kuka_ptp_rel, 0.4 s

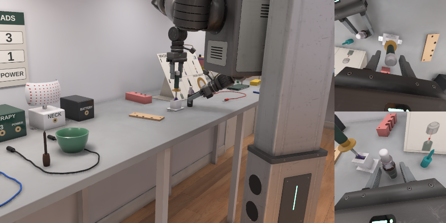R joints 66 27 -102 75 -5 -1 73, 669 -54 50, 49 70 -52, 82 -57 0, 52. L joints 101 -6 -123 54 -67 29 1, 634 55 175, -1 0 -100, -48 88 0, 52. Torso joints 814. Base. Camera -800 679 403, 90 -36 -26, -37 -93 4

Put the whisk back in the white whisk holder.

R: PTP_REL {A1 1.34, A2 5.90, A3 0.00, A4 8.29, A5 -0.61, A6 -2.28, A7 -0.01}
L: PTP_REL {A1 3.70, A2 0.50, A3 1.28, A4 1.46, A5 -2.53, A6 1.96, A7 -0.27}
SET_torso({t1 0.8})
